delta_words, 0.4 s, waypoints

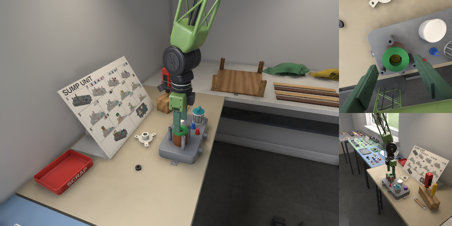R 33 421 590, -1 100 0, 34 0 94, 71. Camera 546, -1 53 85, 100 2 0

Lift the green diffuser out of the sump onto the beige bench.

R down 26 near 1 tipaway 0
